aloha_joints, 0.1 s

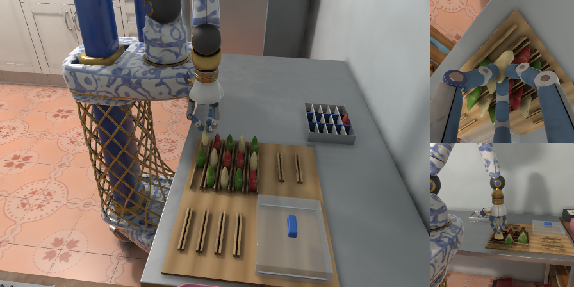R joints 41 26 -16 138 23 18 -93, 233 -255 99, 0 -1 -100, 96 28 0, 10, tips 0 -14 146, 11 7 146, -10 6 146. Torso joints 579. Base. Camera 354 -1044 629, -10 80 -60, 99 13 2
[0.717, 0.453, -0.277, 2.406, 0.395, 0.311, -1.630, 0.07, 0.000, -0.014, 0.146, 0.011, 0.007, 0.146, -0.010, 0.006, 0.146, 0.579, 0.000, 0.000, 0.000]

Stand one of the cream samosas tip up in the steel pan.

[0.504, 0.393, -0.384, 2.377, 0.352, 0.415, -1.472, 0.00, 0.000, -0.010, 0.145, 0.008, 0.004, 0.145, -0.008, 0.004, 0.145, 0.579, 0.000, 0.000, 0.000]
